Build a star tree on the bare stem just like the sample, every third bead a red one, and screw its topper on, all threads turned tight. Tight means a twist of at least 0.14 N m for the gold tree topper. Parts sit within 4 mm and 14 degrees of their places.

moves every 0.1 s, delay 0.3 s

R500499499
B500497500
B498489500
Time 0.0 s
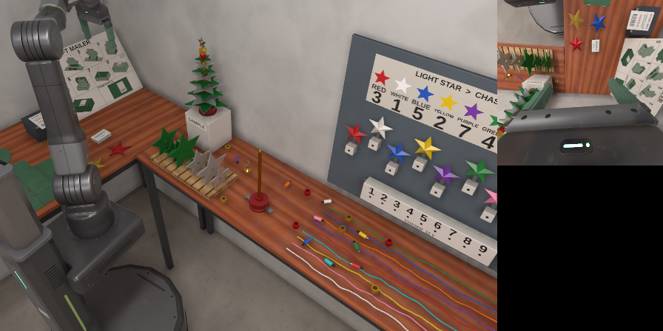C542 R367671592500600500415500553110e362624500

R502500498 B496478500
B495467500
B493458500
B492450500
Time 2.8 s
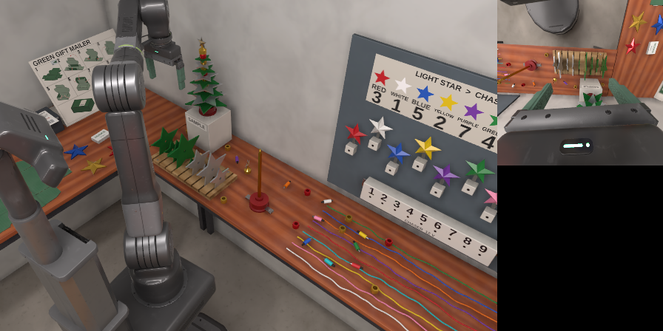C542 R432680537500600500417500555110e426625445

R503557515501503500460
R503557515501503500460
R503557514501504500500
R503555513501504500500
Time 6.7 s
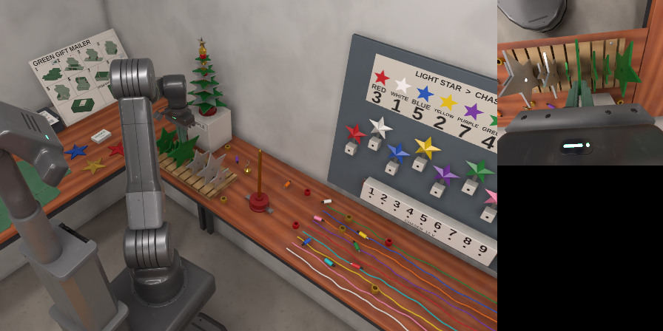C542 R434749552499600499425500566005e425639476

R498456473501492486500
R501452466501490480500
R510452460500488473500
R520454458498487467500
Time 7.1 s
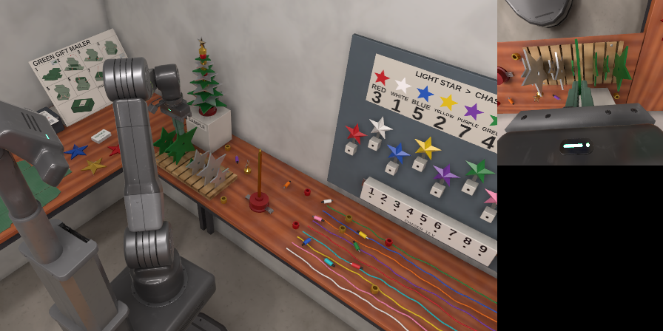C542 R434736547508600501422506562005e424634468

R531461460496486463500
R540467463495486461500
R546473466494487460500
R549478467493488459500
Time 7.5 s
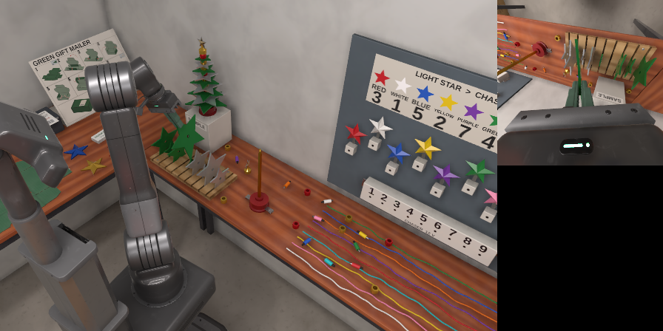C542 R439716531547588505421540547005e421626448

R553483467491489459500
R555487467490490461500
R555495467489491466500
R553503468489493473500
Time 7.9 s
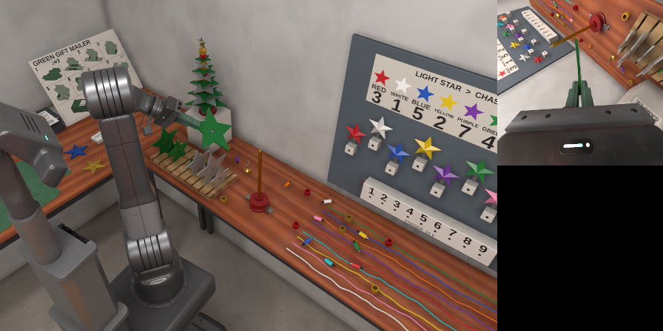C542 R458705516587548512450582528005e423624438

R549511470490495481500
R542517474491496487500
R530519481493497492500
R518518488495498496500
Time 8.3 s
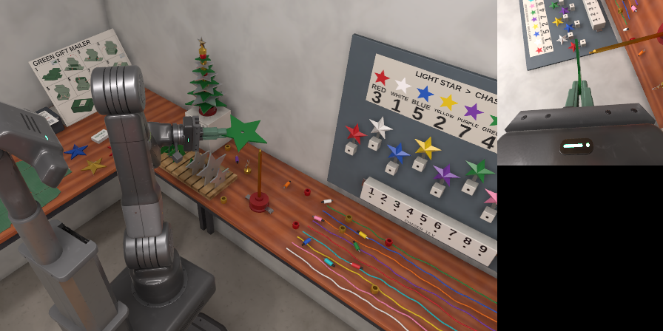C542 R481704503598508519490599510005e427624441

R508514494
R503509498
R501504499
hold
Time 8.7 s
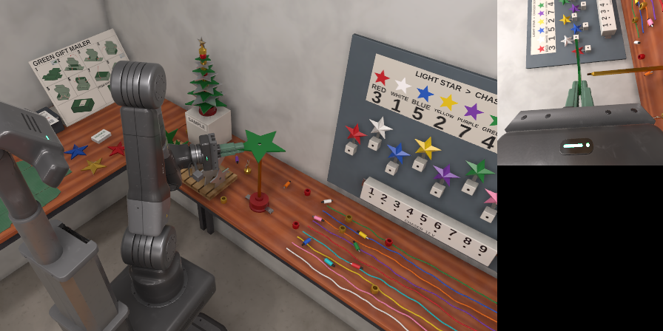C542 R493712496597500523500600501005e435627450

hold
hold
R499501500
R499502501499500500500
R499504501
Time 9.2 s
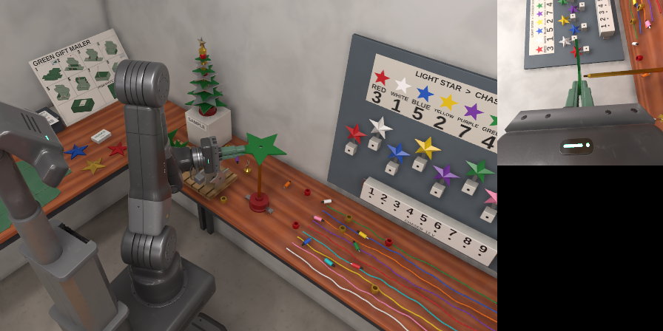C542 R493713496597500523500600501005e437628454

R500505500
R500505500
R500505499
R500505499
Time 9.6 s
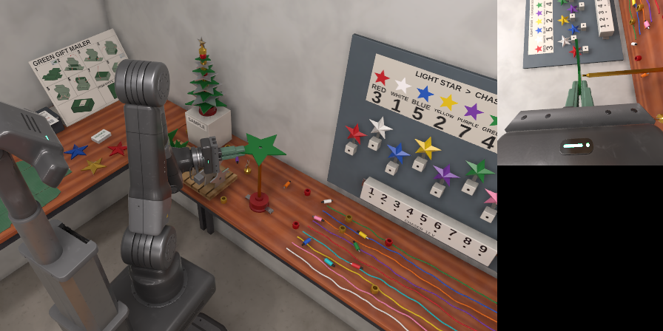C542 R493714496597500523500600500005e437628455

R500505499
R500505500
R500505500
R500504500
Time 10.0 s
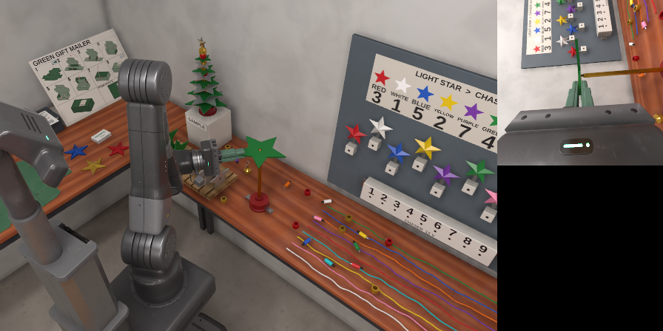C542 R493717496597500523500600500005e437630458

R500501499
hold
hold
R500508499
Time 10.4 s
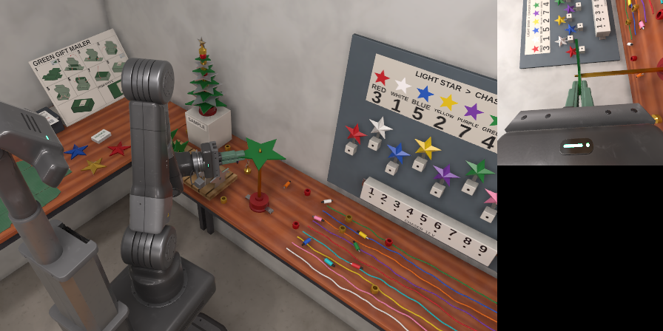C542 R493719496597500523500600500005e438631462

R500518499
R500531500500501500500
R500541500
R500547500
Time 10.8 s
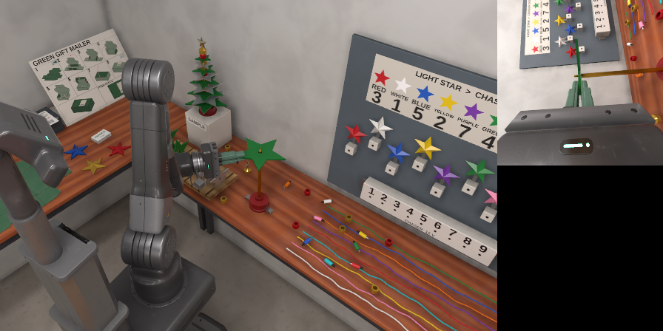C542 R493720496597500523500600500005e438632463

R501549499
R501550499
R500548499500501501500
R500543499500501504500
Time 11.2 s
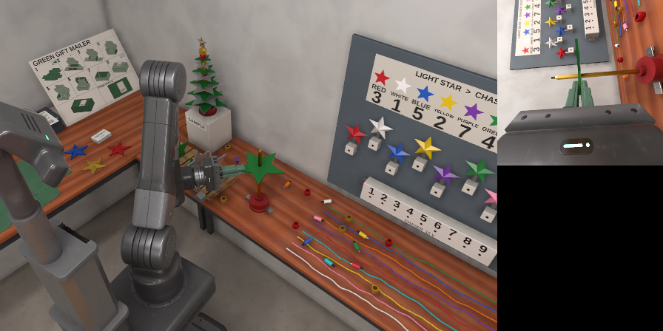C542 R493736496598500522500600500005e442646486

R500537499499500506500
R500528498499500505500
R500521498499500504500
R500514499
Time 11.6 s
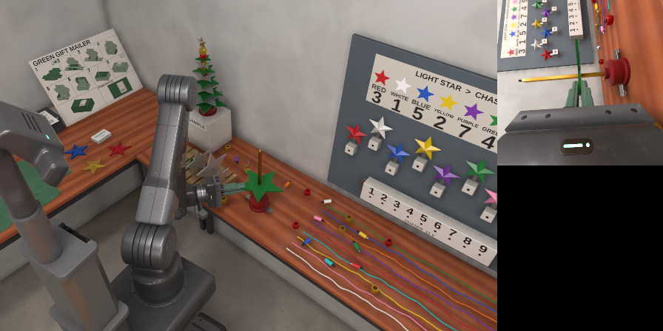C542 R493757496598502521498600500005e446669506

R501508499
hold
hold
hold
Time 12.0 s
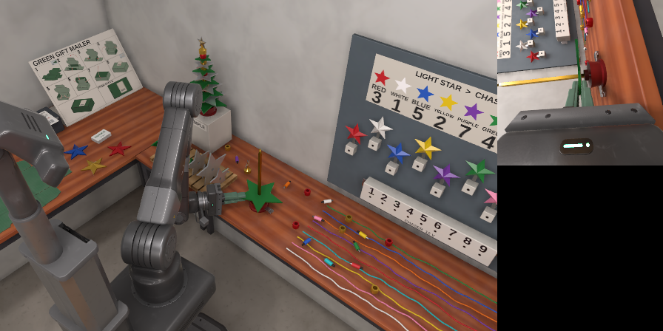C542 R493767496597508522492600498005e447677511

R500500499500500500510
R500500499500500500508
hold
hold
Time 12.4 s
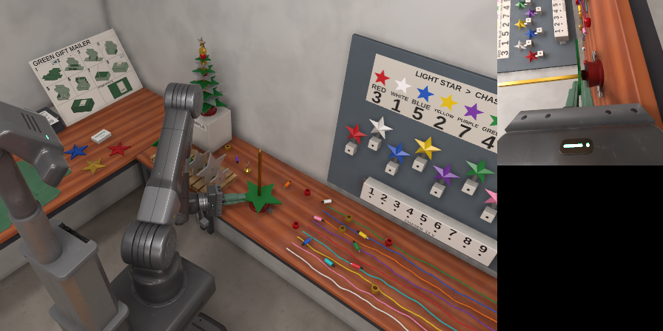C542 R493768496597509522492600498005e448678511

hold
hold
hold
hold
R492498497
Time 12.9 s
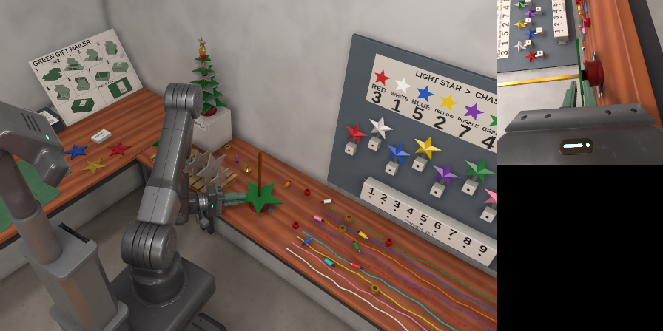C542 R493768496597509522492600498013e448678511

R483498494
R477498490496500503500
R478500485491500506500
R495501478482500511500
R515502472474501516500
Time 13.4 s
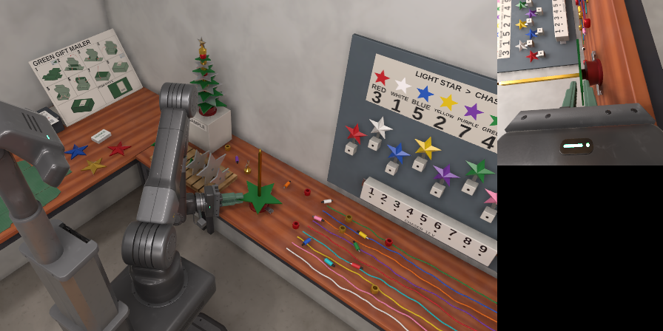C542 R489768495597509522492600498013e442678512

R534498466472503518500
R543494464473503516515
R550493468475502514500
R555494473477501512528
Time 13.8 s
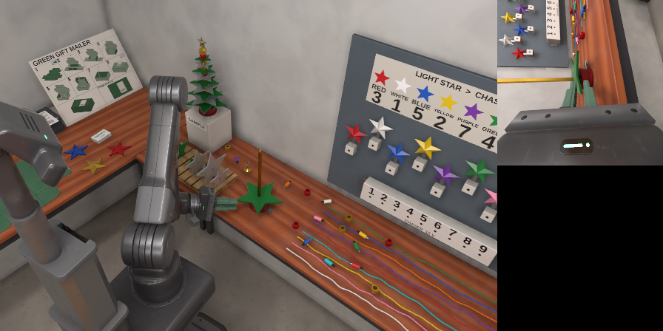C542 R487768487594528517477594474013e442666505

R558494480480501511500
R559495486482500510500
R559497491483499510500
R560498494484498510500
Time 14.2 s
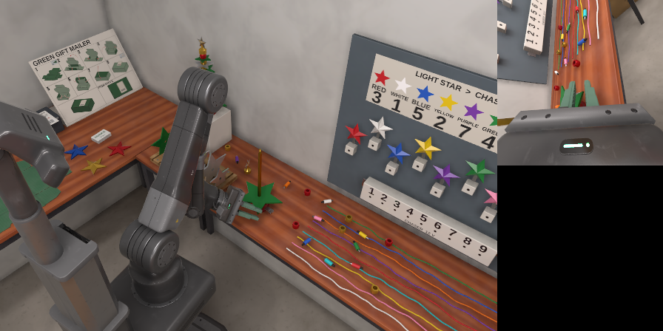C542 R508766474586551498457571444027e469646475

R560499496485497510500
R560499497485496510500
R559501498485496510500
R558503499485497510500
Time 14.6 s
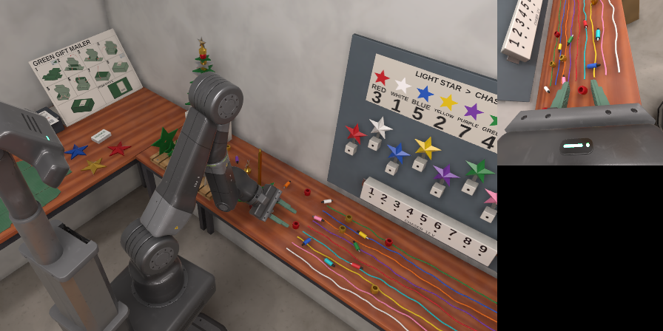C542 R534765469577561485449547428041e477641458

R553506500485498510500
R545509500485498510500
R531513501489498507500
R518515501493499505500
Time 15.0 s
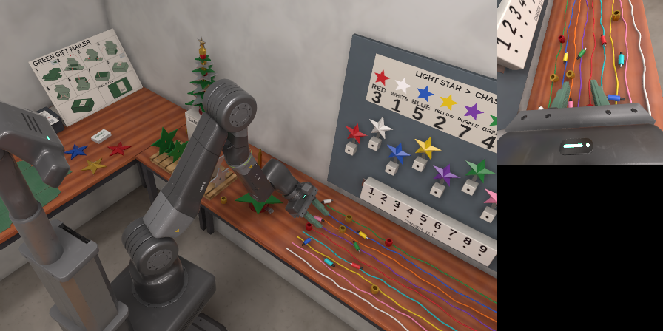C542 R560765467568568474448522418041e486645456

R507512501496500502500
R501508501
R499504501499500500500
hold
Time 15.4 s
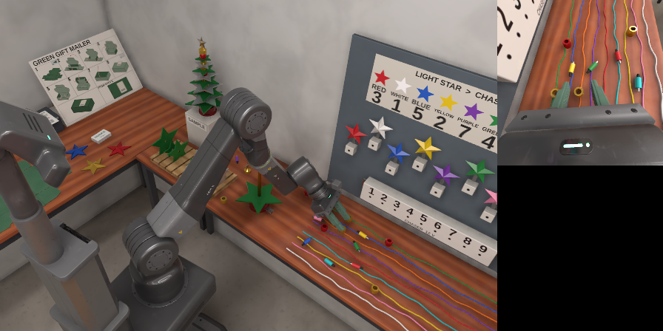C542 R575770467561571465448502414041e494654461

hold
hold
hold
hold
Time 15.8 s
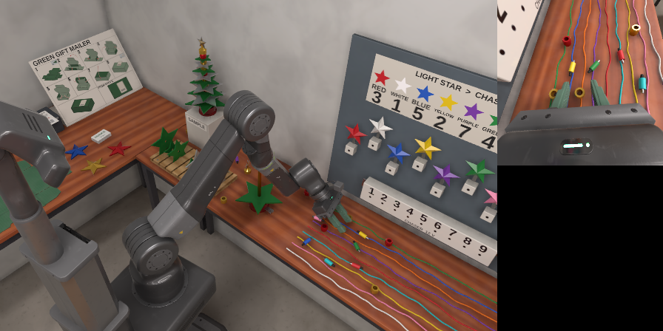C542 R576773467560571464448500414041e496657463

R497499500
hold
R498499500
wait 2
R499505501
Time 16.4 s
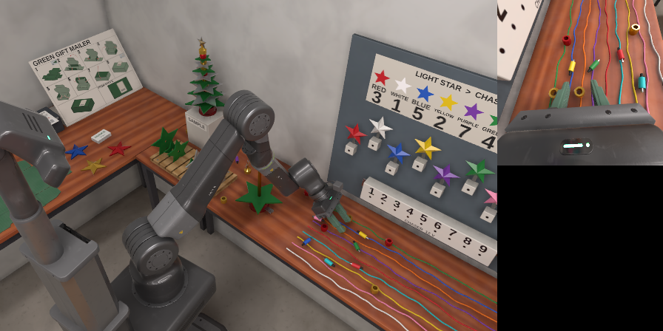C542 R575773467560571464448500414041e496656463

R499510501
R499512502
R499511502
R499507501
R499504500
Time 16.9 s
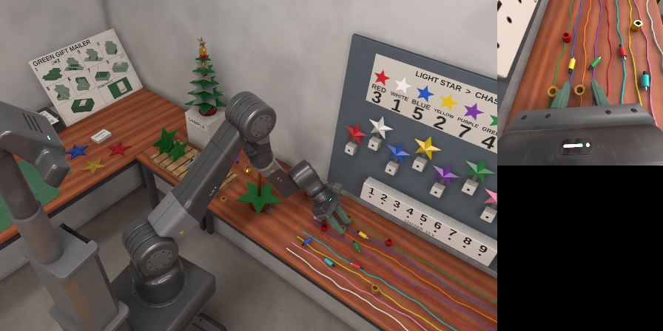C542 R575776468560571463448500414041e497658464

R499502500
hold
hold
R499499500500499500460
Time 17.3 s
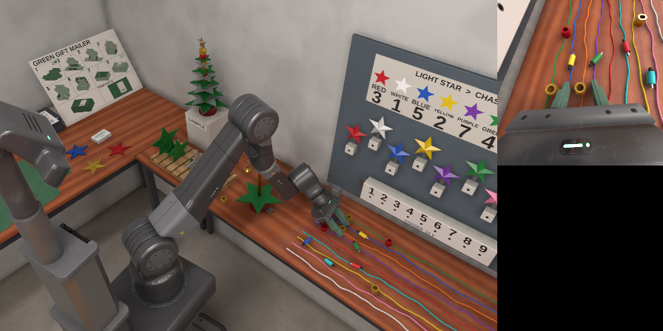C542 R575779468560571463448500414041e499660465

hold
hold
hold
hold
hold
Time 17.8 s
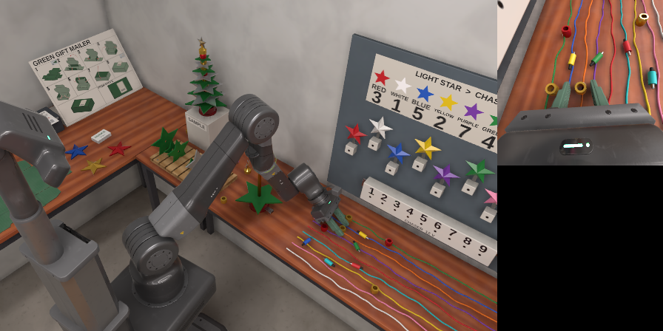C542 R575779469561571464449500414028e499661465

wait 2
R498490500
R497481500501500499500
R490470501503498499500
R482463503504496500500
R473456506506494500500
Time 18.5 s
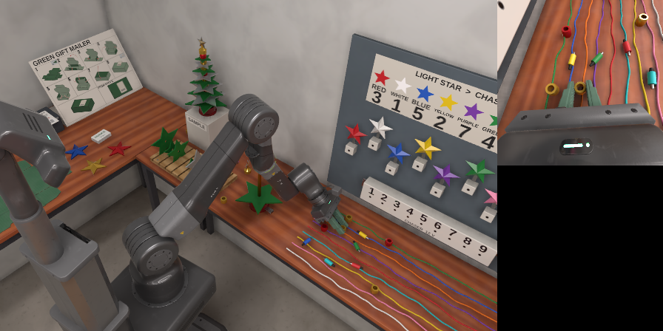C542 R575778469561571464449500414022e498660464

R466453509507493499500
R462452510506494499500
R461453511505495499500
R460454513503497499500
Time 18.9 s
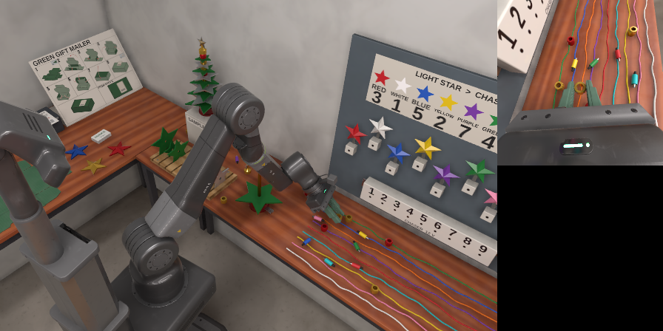C542 R569763470563572472454505411022e487647459

R459455514502499498500
R459456517500501498500
R459458518498502499500
R459459519497503500500
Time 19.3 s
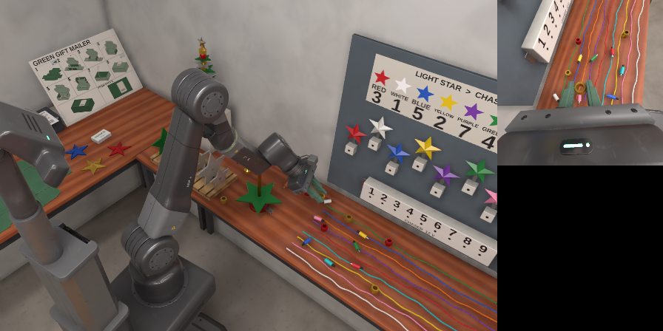C542 R552743475566573482461513409022e465633450

R458460520497504500500
R456462522497505501500
R455466524496505501500
R456473524494506502500
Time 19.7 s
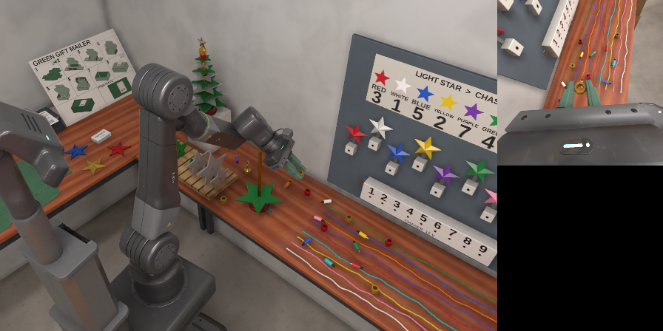C542 R535725483568571480460513409022e448626443

R458482522494506503500
R468495517495505503500
R479505511496504502500
R490508506
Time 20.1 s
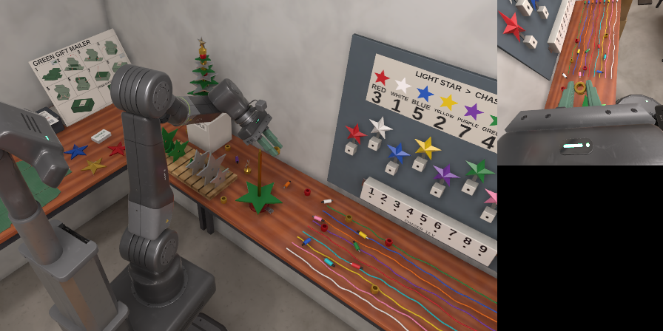C542 R516710493565570472454508412022e439624441

R496507502499501501500
hold
hold
hold
